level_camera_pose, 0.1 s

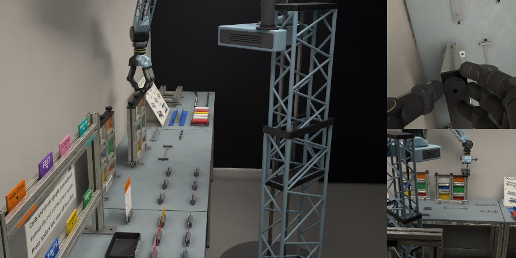R -273 515 2498, 0 100 0, 96 0 -27, 27, tips 0 -22 175, 30 19 176, 0 29 179, -30 19 176. Base. Camera 1621, 0 28 96, 100 -1 0
R432629875500600500596500473027t500500500i500500500m500500500r500500500 B500500500

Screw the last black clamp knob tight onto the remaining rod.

R432629874500600500596500472028t500498500i500502500m500499500r500502500
